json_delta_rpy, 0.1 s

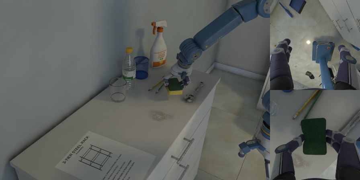R 681 -367 936, 7 -37 -93, -99 5 -9, 53, tips 0 -35 145, 12 34 146, -12 35 147. L 658 224 1017, 0 0 -100, 0 -100 0, 126, tips 0 75 145, 12 -74 147, -12 -74 147. Camera 1108 636 1623, -19 -81 -56, -98 22 2

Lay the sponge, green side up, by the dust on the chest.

{"right": {"position": {"x": 9.6, "y": 15.3, "z": -4.7}, "rotation": {"roll": -0.2, "pitch": -0.1, "yaw": 3.5}, "grip": 0.30}}
